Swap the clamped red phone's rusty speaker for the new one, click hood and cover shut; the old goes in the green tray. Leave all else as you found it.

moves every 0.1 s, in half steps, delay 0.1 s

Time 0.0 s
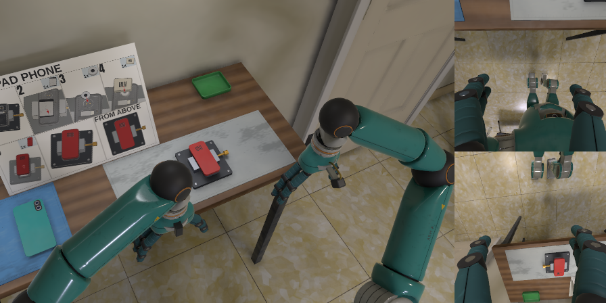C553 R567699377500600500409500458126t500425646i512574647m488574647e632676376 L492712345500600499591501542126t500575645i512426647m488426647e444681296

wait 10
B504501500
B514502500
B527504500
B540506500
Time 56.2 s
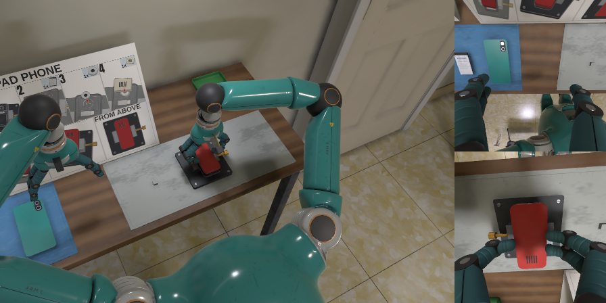C553 R510740422500600500412500453043t500470630i512530631m488530631e583691435 L430712377500600499591500542126t500575645i512426647m488426647e402688318

R499512502
R500510500
R500510500
R500514500498498499500
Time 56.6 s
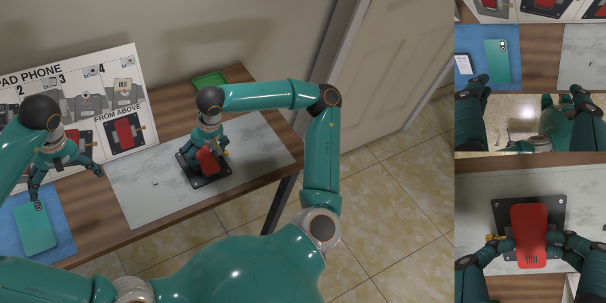C553 R510742423500600501412500453043t500470630i512530631m488530631e583692436 L430712377500600499591500542126t500575645i512426647m488426647e402688318

R500518500
R500520500
R500522500
hold
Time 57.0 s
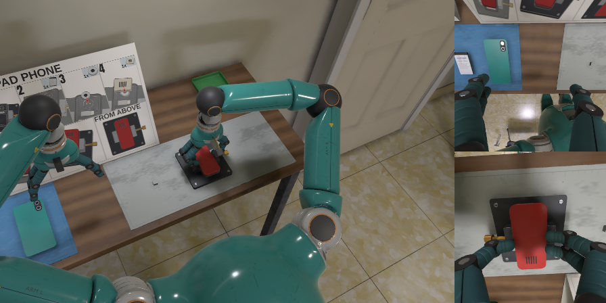C553 R510743423499600500412499453043t500469629i512529630m488529630e583692436 L430712377500600499591500542126t500575645i512426647m488426647e402688318

hold
R502514501
R502508501
R502502501
R502496501
R500496500
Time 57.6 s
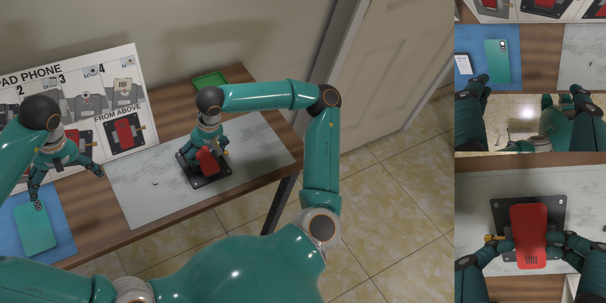C553 R510743423500600500412500452043t500470630i512529630m488529630e583692436 L430712377500600499591500542126t500575645i512426647m488426647e402689318

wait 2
Rt500504498i500497499m500497499
R500496500t500500499i500500499m500500499
Rt500498500i500502500m500502500
Rt500497500i500503501m500503501
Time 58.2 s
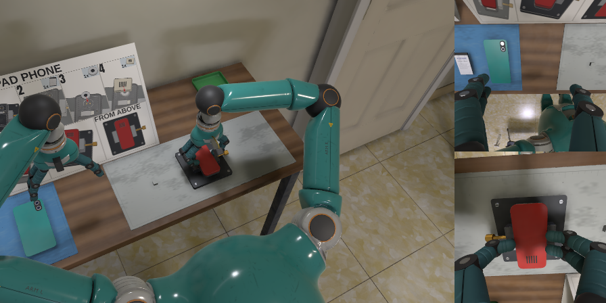C553 R510742423500600500412500452043t500470630i512530630m488530630e583692436 L430712377500600499591500542126t500575645i512426647m488426647e402688318

Rt500497500i500502500m500502500
Rm500501500
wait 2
R500494500
R500484500
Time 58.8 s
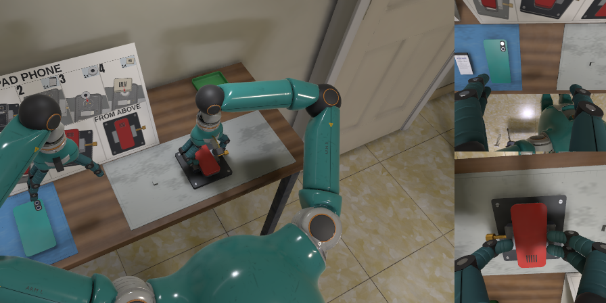C553 R510742423500600500412500452048t500467630i512532630m488532631e583692436 L430712377500600499591500542126t500575645i512426647m488426647e402688318

R501468498
R504450493e502474488
R509434484e505466482
R515424472e504464480
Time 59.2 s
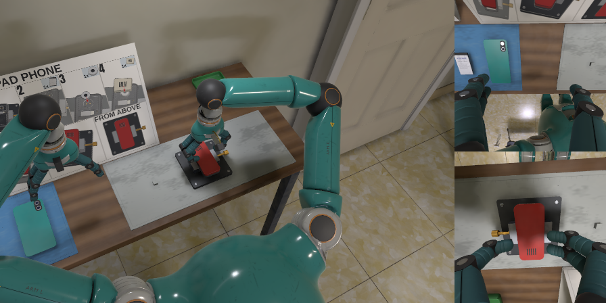C553 R510735422500600500412500452048t500467630i512532630m488532631e583689434 L430712377500600499591500542126t500575645i512426647m488426647e402688318

R519422465
R520426463
R519438469
R513452475
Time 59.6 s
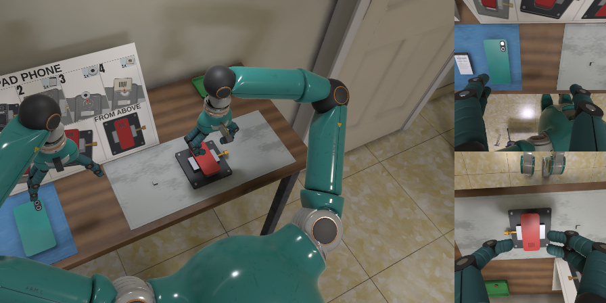C553 R514718415500600500412500452048t500467630i512532630m488532631e584682430 L430712377500600499591500542126t500575645i512426647m488426647e402688318

R509470484
hold
hold
hold
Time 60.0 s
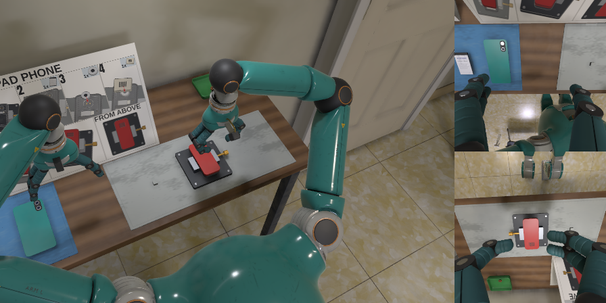C553 R516711411500600500412500452048t500467630i512532630m488532631e584679428 L430712377500600499591500542126t500575645i512426647m488426647e402688318

hold
hold
hold
hold
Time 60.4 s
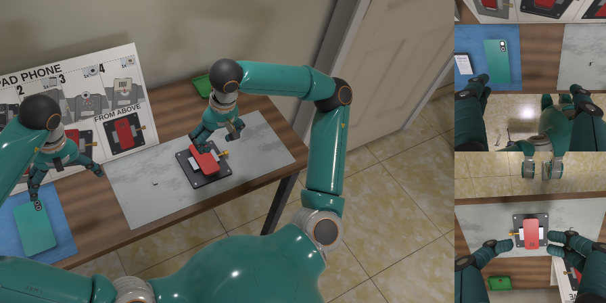C553 R516711412500600500412500452048t500467630i512532630m488532631e584679428 L430712377500600499591500542126t500575645i512426647m488426647e402688318

hold
hold
hold
hold
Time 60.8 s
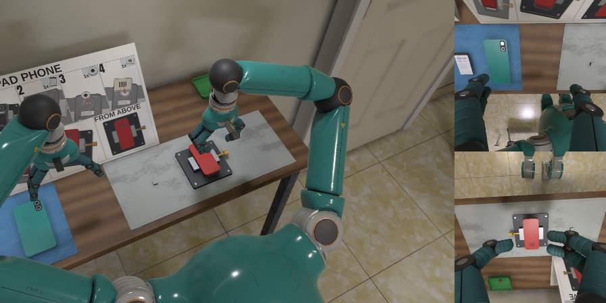C553 R516711412500600499412500452048t500467630i512532630m488532631e584679428 L430712377500600499591500542126t500575645i512426647m488426647e402688318

done
